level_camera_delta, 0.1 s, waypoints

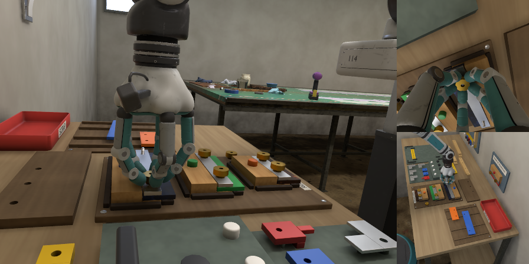R -54 158 393, 0 100 0, -48 0 88, 20, tips 0 -18 146, 17 -5 146, 10 14 146, -11 14 146, -17 -6 146. Base. Camera 195, 2 23 97, 100 -8 0

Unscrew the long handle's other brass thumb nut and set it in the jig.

R500499500500403500485t500511494i484505491m492487491r511487490l516506491 B500500500
